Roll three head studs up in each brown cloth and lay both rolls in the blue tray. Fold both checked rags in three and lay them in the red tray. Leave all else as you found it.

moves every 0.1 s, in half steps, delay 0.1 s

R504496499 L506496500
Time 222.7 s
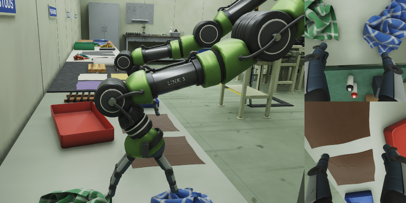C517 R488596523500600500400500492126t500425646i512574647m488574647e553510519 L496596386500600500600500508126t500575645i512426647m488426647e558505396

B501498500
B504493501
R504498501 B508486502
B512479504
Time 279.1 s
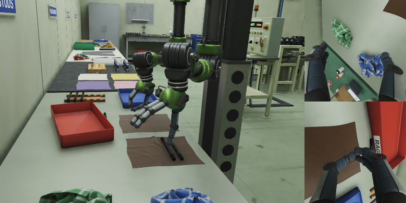C517 R478602554456589489412455485004t500489645i512510646m488510647e534542630 L502579432452582469569557544126t500575645i512426647m488426647e554543517

R446516524503498499500
R441518527m500503500
R440520529504498499500
R441520531504498499500
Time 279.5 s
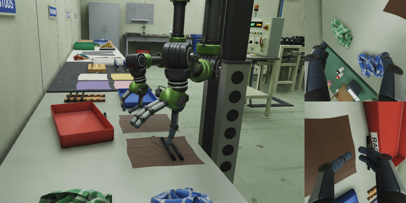C517 R470604557457589489412455484016t500483645i512516646m488516647e533542628 L502579432452582469569557544126t500575645i512426647m488426647e554543517

R443520534
R444518536503498497500
R445516539
R446518541503500497500
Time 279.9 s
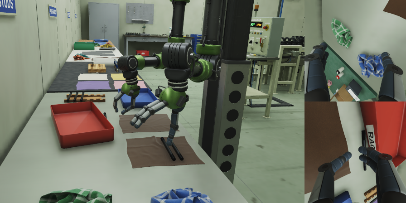C517 R461607562458590491412457483017t500482645i512516646m488516647e530543625 L502579432452582469569557544126t500575645i512426647m488426647e554543517

R450518544503500497500
R450518544503500497500
R451518547501498496500
R453516548501498496500
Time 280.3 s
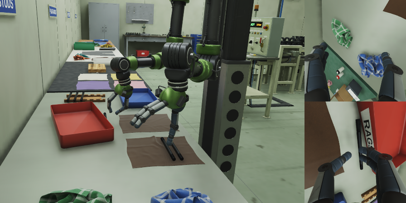C517 R452610568460591492411459482017t500482645i512516646m488516647e527542622 L502579432452582469569557544126t500575645i512426647m488426647e554543517

R454516550501498496500
R458516551502498494500
R463514547
R471510537501500496500
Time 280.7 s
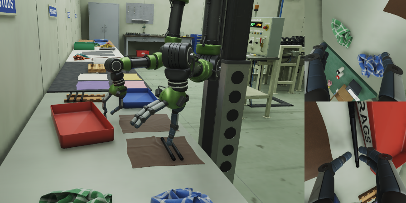C517 R445613576462592492410461480017t500482645i512516646m488516647e524542621 L502579432452582469569557544126t500575645i512426647m488426647e554543517

R481506525
hold
hold
hold
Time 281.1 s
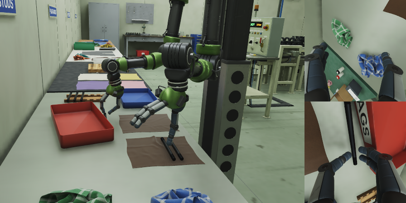C517 R442614580464593492409463480017t500482645i512516646m488516647e522542620 L502579432452582469569557544126t500575645i512426647m488426647e554543517

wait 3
R502500501
R501500503
hold
R501500503
hold
hold
R500502500
R500506500
R498512499
